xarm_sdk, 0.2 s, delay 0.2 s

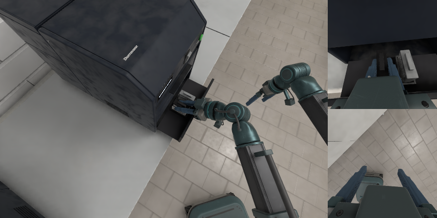R 794 -170 975, 0 0 -100, 0 -100 0, 80. L 830 235 1063, 55 55 -63, 70 -71 -1, 24. Camera 589 387 1663, 37 -13 -92, -26 -97 3
right.set_servo_cartesian([793.9, -170.2, 975.5, 180.0, 0.1, 0.0])
right.set_gripper_position(850)
left.set_servo_cartesian([829.9, 235.1, 1063.4, -179.5, -50.8, 44.4])
left.set_gripper_position(251)

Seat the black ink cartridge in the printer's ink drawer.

right.set_servo_cartesian([793.1, -170.0, 966.2, 180.0, 0.1, 0.0])
left.set_servo_cartesian([829.2, 235.0, 1053.7, -179.5, -50.9, 44.4])
left.set_gripper_position(2)
